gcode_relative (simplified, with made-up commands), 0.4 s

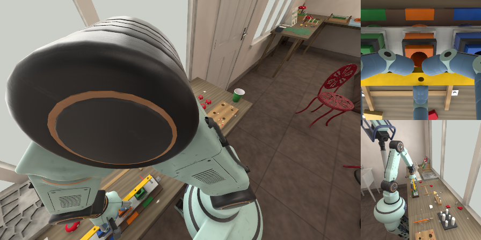R 216 308 130, -3 1 -100, 50 86 -1, 18, tips 0 -17 131, 12 4 130, -19 10 132. Base. Camera 24 155 725, 44 -45 -78, -72 -70 0

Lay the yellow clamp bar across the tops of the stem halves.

G91 G1 X0.7 Y-0.3 Z-4.6 A0.1 B0.8 C0.0 S3.4
